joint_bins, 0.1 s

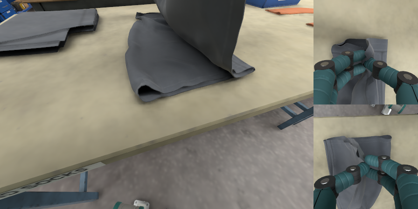R joints 116 39 -63 117 104 -99 -16, 340 4 205, 2 -3 -100, -52 85 -4, 0, tips 0 -3 141, 12 7 144, -12 6 144. L joints 105 48 -72 67 -103 69 -13, 720 158 138, 44 -7 -90, 48 -82 30, 0, tips 0 6 142, 12 -7 145, -12 -7 145. Torso joints 423. Base. Head 12 52. Camera 175 16 149, 60 13 -79, 21 -98 0

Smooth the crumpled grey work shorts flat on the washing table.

128 121 124 127 124 129 133 0 128 128 128 128 128 128 128 128 128 123 133 130 133 130 123 126 0 128 128 128 128 128 128 128 128 128 128 128 128 128 128 128
